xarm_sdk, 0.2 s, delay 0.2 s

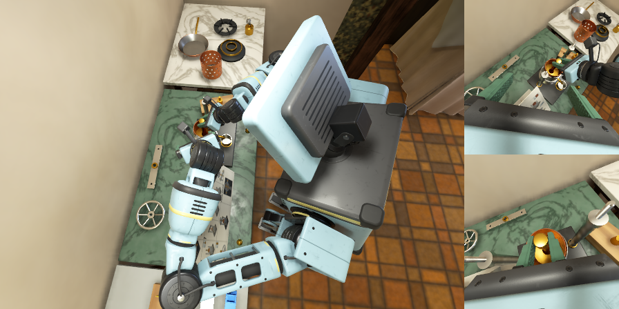R 576 -53 979, 70 14 -70, 19 -98 -1, 25. L 493 100 1144, 54 -40 -75, -60 -80 -1, 110. Base. Camera 237 326 1801, 17 -34 -93, -90 -44 0
right.set_servo_cartesian([576.0, -52.8, 979.0, -179.4, -45.4, 10.5])
right.set_gripper_position(197)
left.set_servo_cartesian([492.5, 99.8, 1143.9, -179.5, -41.7, -37.2])
left.set_gripper_position(848)
base.move(0.0, 0.0, 0.0)

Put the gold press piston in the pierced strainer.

right.set_servo_cartesian([575.3, -52.8, 968.4, -179.4, -45.4, 10.5])
right.set_gripper_position(151)
left.set_servo_cartesian([492.0, 99.8, 1144.2, -179.5, -41.8, -37.2])
left.set_gripper_position(850)
base.move(0.0, -0.1, 0.0)
